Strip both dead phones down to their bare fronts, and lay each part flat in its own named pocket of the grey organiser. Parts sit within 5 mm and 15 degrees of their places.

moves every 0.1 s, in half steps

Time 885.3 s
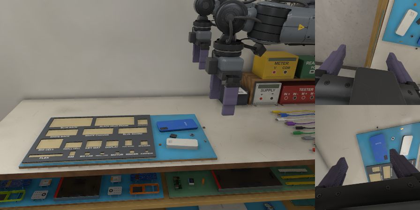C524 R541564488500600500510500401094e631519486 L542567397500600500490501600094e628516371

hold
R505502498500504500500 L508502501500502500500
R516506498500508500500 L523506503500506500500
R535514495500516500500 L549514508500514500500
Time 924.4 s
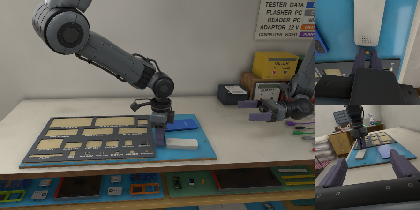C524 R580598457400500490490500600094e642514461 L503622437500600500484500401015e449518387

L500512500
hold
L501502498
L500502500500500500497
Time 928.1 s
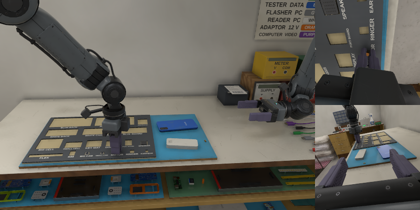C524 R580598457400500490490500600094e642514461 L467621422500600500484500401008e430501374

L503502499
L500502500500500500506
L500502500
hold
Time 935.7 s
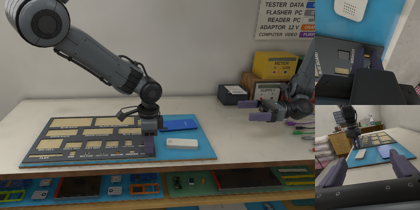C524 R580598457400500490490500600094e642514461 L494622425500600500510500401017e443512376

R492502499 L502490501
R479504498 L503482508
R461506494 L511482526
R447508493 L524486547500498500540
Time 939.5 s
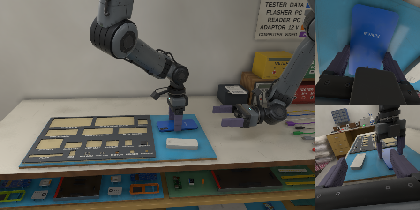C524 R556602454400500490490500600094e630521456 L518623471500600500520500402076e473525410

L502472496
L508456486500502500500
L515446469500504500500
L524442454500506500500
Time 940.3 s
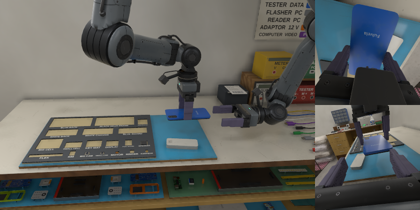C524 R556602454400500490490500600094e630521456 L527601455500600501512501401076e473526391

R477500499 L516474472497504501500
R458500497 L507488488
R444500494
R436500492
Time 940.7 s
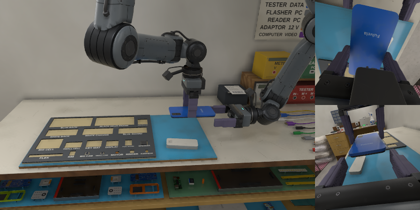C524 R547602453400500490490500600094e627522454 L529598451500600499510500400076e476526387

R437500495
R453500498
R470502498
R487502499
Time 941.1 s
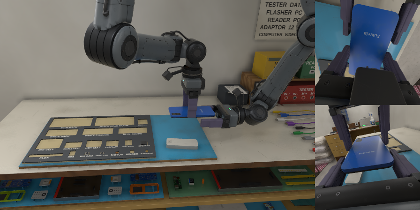C524 R537602452400500490490500600094e622524452 L529598452500600499510499400076e476526387

R496500498
hold
hold
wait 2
R497498501500500500491
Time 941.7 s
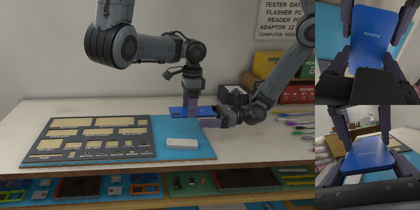C524 R536602452400500490490500600094e622524451 L529598452500600499510499400076e476526387

R495498502
R493496501
R493496501499498502500
hold
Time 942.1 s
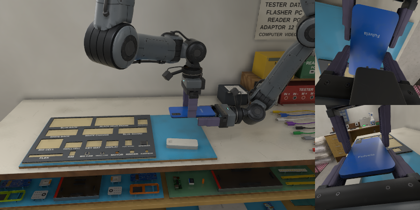C524 R535601452401500489489500599085e621524451 L529598451500600499510499400076e476526387

R498500504500500500500
R500500500
R501500498500500500478
R500500500
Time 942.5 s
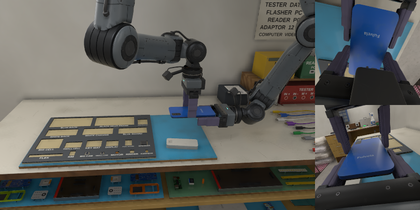C524 R535601452401500489489500599085e621524451 L529598451500600499510499400076e476526387

hold
hold
hold
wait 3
L501498498
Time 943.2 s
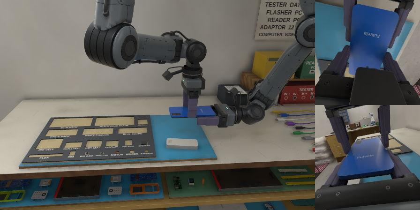C524 R535601452401499489489500599077e621524452 L529598452500600499510500400076e476526387

L501496498
L500492500
L500488500
L500486500
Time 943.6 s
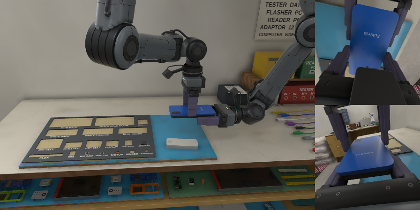C524 R535601453401500489489500599077e621524452 L529596451500600500510500400076e476527386

L501492498
L500496500
hold
hold
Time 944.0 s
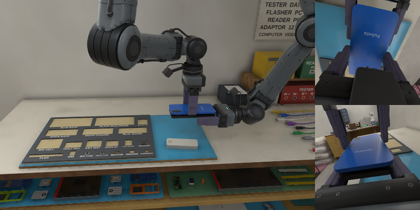C524 R535601452401500489489500599077e621524452 L529595451500600499510499400076e478527385

L496492500501500498500
L488484502503500499500
L465488505
L439496511
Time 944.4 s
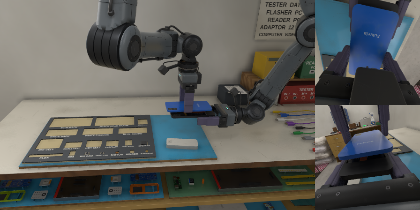C524 R535601452401500489489500599077e621524452 L524593452500600501510501400076e478526382

L413500515
L398502520
L393504522
L391504521
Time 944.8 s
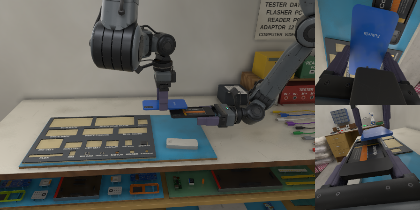C524 R535601452401500489489500599077e621524452 L502593457501600501510500400076e480526378

L392506519
L394512520
L396520521
L396526521
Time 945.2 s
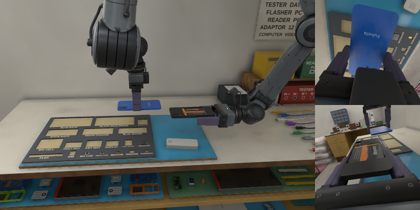C524 R535601452401500489489500599077e621524451 L479597461501600500510500400076e479526381

L396530521
L398532520
L398532520
L398532520
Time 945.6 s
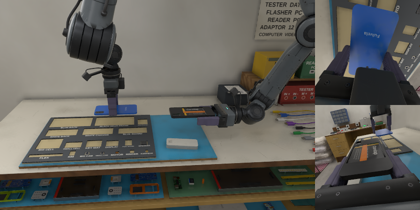C524 R535601452401500489489500599077e621524451 L456604465501600500510500400076e464524387

L396532519
L398532520
L398532520
L398532520
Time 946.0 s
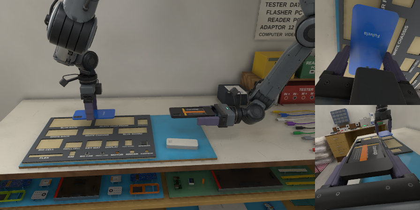C524 R535601452401500489489500599077e621524451 L433612470501600500510500400076e452520396

L398532520
L403532519
L417530517
L438526513
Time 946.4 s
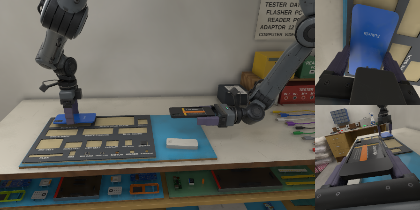C524 R535601452401500489489500599077e621524451 L413618474501600500510500401076e444513410

L467520506
L488514502
L498510499
hold
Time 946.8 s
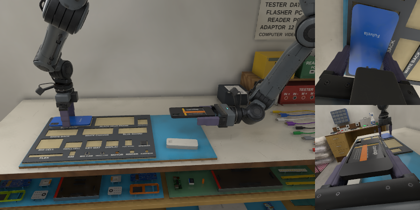C524 R535601452401500489489500599077e621524452 L410621474500600500510500401076e443511416

hold
hold
L503500499
L503502499
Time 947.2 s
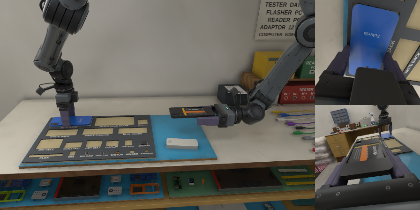C524 R535601452401500489489500599077e621524452 L411621474500600500510500401076e443511416

hold
L500504500500500500510
L499504502500500500506
hold
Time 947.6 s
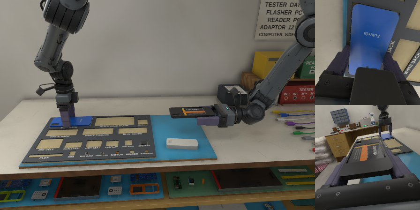C524 R535601452401500489489500599077e621524452 L411622474500600500510500401076e443511417

hold
hold
hold
hold
hold
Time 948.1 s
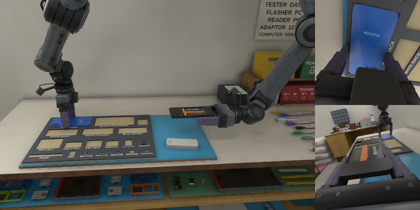C524 R535601452401500489489500599077e621524452 L411622474500600499510499401082e443511417

L504490500
L514478497
L538472492
L566472487500500500504
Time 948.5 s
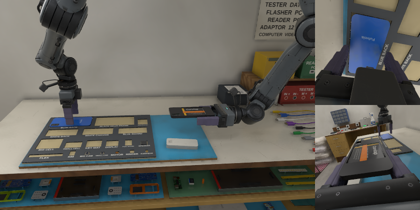C524 R534601452401500489489500599077e621524452 L417617473500600500510500401082e443513410

L588474483e535532432
L602472480e544532436
L609472479e548526444
L606472480e549522451
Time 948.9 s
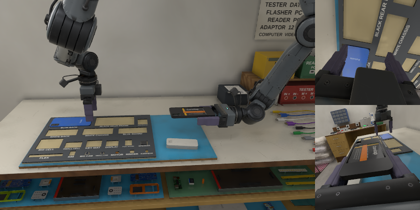C524 R535601452401500489489500599077e621524452 L439611469500600500510500401086e452519396

L608472481
L608472481
L610472482
L610472482498500499500
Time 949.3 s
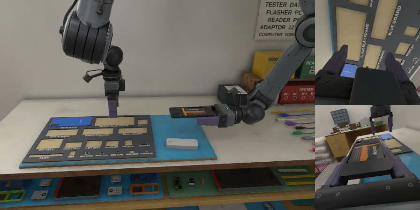C524 R535601452401500489489500599077e621524452 L462604465500600500510500401086e463523387

L608472481
L606472480
L607472478
L608472481
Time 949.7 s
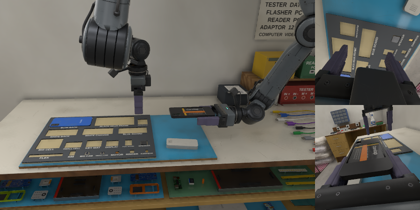C524 R535601452401500489489500599077e621524452 L483599461500600500510500400086e475525381

L607474483
L607476483
L608482481
L609488479
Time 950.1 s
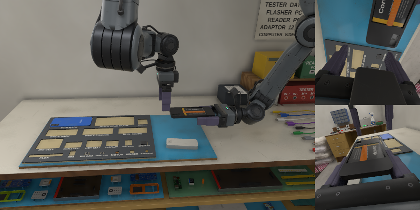C524 R535601452401500489489500599077e621524452 L510593456500600500510500401086e480526378

L606494480
L598496483
L575498486
L547498492
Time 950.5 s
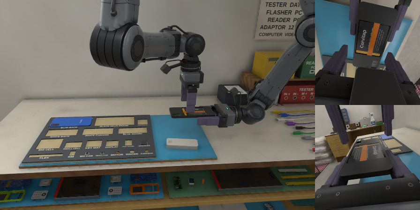C524 R535601452401500489489500599077e621524452 L529592452500600500510500401086e479526383

L521500496
hold
L500500500
hold
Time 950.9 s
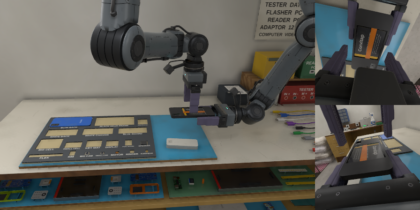C524 R535601452401500489489500599077e621524452 L530592452500600500510500401086e480526384

L500502500
L500510500
L499520497
L499522497
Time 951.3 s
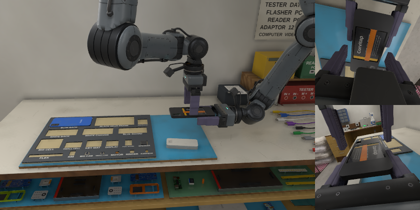C524 R535601452401500489489500599077e621524452 L530595452500600500510500400086e478526385

L498516499
L500510500
L500506500
hold
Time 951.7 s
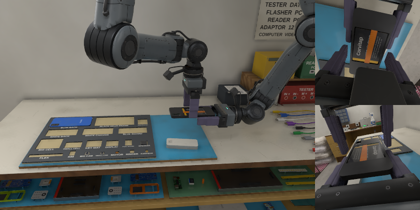C524 R535601452401500489489500599077e621524452 L530597451500600500510500401086e476526387

hold
L500500500
hold
L500500500498500499483
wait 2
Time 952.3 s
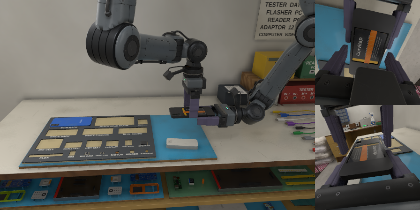C524 R535601452401500489489500599077e621524452 L530597451501600499510499400086e477526386

hold
hold
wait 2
L500500500499500502493
L500500500499500502504
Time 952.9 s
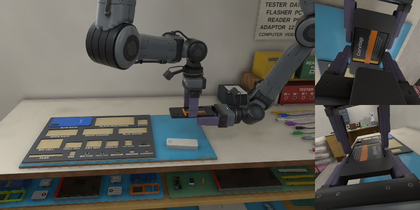C524 R535601452401500489489500599077e621524452 L530597452500600499510499401073e477526387

hold
L498502499500500500500
hold
L500500500
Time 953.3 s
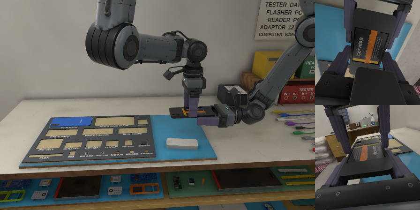C524 R535601452401500489489500599077e621524452 L530598452500600499510499401073e476526387

hold
hold
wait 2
L500498500
L500496500
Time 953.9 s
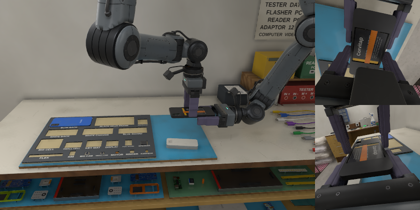C524 R535601452401499489489500599077e621524452 L530597452500600499510499401073e477526387

L500492500
L500490500
R500500500 L500490500
L501494498
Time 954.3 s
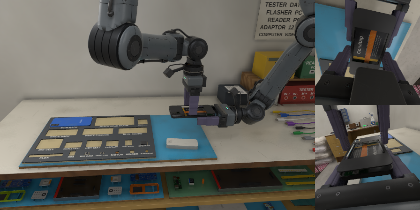C524 R535601452401500489489500599077e621524452 L530595452500600499510499401073e478527385

hold
hold
hold
L495492502502500501500
L487486505
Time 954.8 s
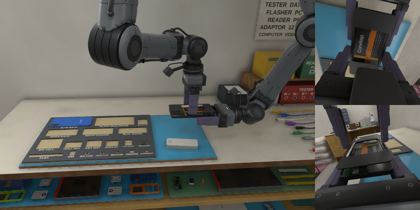C524 R535601452401500489489500599077e621524452 L529594452500600500510500400073e478526385

L465490511
L442496519501500498500
L418500528
L403502535
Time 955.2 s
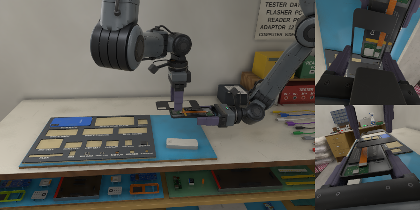C524 R535601452401500489489500599077e621524452 L515593457501600500510500400073e480526381

L397504537
L400504536
L401508534
L403514535
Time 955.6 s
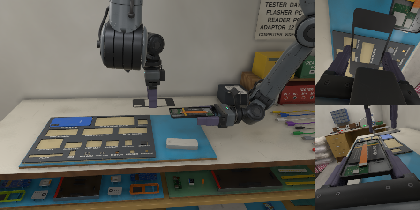C524 R535601452401500489489500599077e621524452 L493595465501600500510500400073e483527383

L407530534
L412544532
L413554530
L418560530
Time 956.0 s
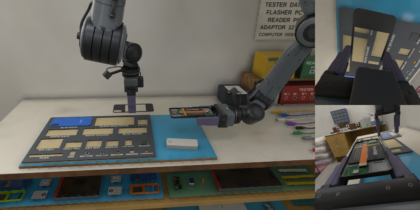C524 R535601452401500489489500599077e621524452 L474605472501600499510499400073e470526391

L418562530
L421560527
L433552524
L451544518
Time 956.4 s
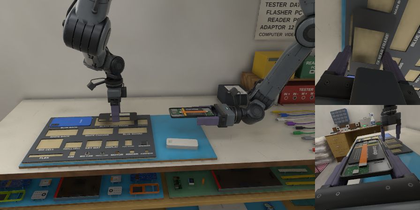C524 R534601452401500489489500599077e621524452 L459617477501600500510499401073e459522401

L474530511
L492518503
L500508500
hold
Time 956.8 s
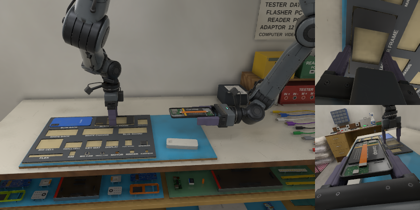C524 R535601452401500489489500599077e621524452 L455621478501600500510500401073e457521405

hold
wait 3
L500502500
L500504500501500498510
L499504502501500498506
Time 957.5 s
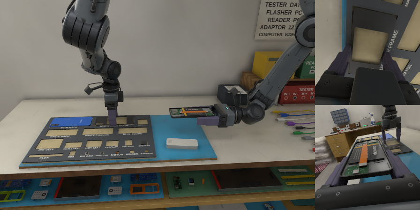C524 R535601452401500489489500599077e621524452 L455622478501600500510500401073e457521405

hold
hold
hold
hold
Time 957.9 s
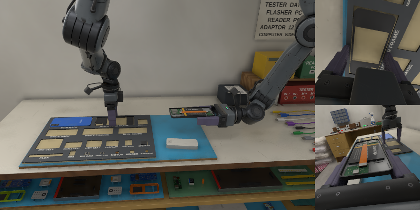C524 R535601452401500489489500599077e621524452 L455622479501600500510500401079e457521405

hold
hold
L505490498
L510478496
L524468489499500502500
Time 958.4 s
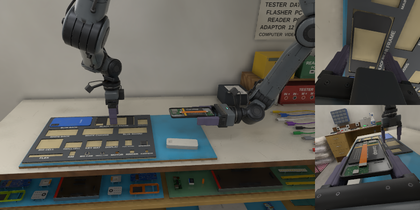C524 R535601452401500489489500599077e621524452 L457619478501600500510500401079e458521404

L544464479499500502460
L565462471498500504460
L578460466498500504460
L583456464500500504500
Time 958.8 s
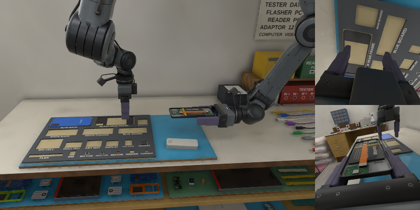C524 R535601452401500489489500599077e621524452 L471610471498600500510500400067e463524394

L585456464499500506460
L585458464498500506463
L585458464498500504500
L585458464498500504500
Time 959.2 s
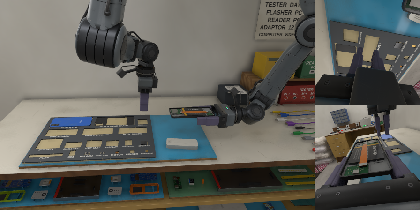C524 R535601452401500489489500599077e621524452 L490600463494600499510500401022e471525385

L585458464498500506500
L587466463498500506500
L587476463500500504500
L584486462500500504500
